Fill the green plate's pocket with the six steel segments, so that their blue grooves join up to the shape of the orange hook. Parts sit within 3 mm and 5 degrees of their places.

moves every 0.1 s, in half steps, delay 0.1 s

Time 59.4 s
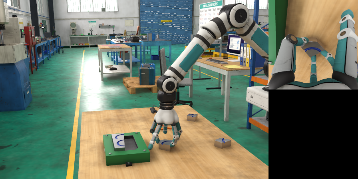C512 R535615547499600499593500463052t500465646i600468640m518528646r482528646l388464630e609484569

R496458499499512502500i495502503m496486495l506502505
R488442496497526510500r505484494l506502505
R485438494493538520500i496501502r504484494l506502505
R483444490487546525500i497501502l506502504
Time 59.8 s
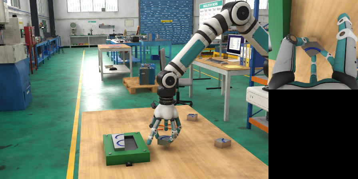C512 R533607546494600498587504451052t500465646i595469643m518528646r482528646l396466637e615479570

R478454489482554529500i497501501m497485494l506502504
R475460490478558528500
R474464489474560526500l505501503
R470466486471564521500i497501501m497485495r503484494l504501502
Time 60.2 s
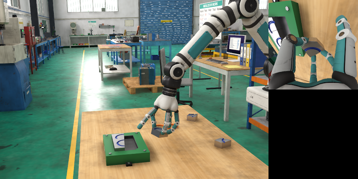C512 R527598543472596491558509419052t500464646i591471644m519527646r482528646l402468641e622473571

R467470484467568511500
R464470485466570503500
R464474485466572496500m497485495r502483494l503501501
R466478483466572493500
